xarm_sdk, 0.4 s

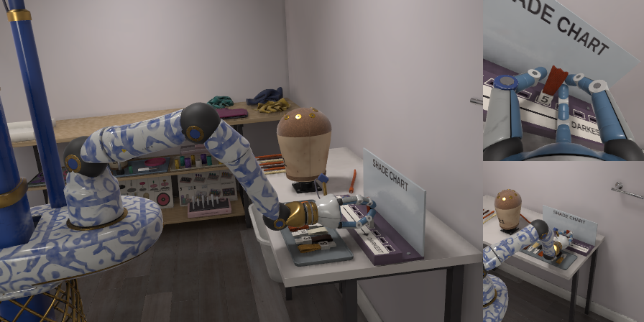R 769 -169 87, 99 -10 -4, -10 -99 -3, 24, tips 0 -38 147, 10 6 146, -10 6 147. Camera 229 -1185 578, 19 94 -29, 97 -22 -8
arm.set_servo_cartesian([769.3, -168.6, 87.2, -141.2, -87.3, -44.8])
arm.set_gripper_position(146)
arm.move_thumb(0.0, -37.8, 146.7)
arm.move_index(9.7, 5.6, 146.2)
arm.move_middle(-10.1, 5.7, 146.6)

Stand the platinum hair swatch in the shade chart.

arm.set_servo_cartesian([741.5, -166.4, 86.8, -169.3, -82.1, -15.1])
arm.set_gripper_position(145)
arm.move_thumb(0.0, -38.3, 146.7)
arm.move_index(10.1, 4.9, 146.4)
arm.move_middle(-10.7, 5.4, 146.6)
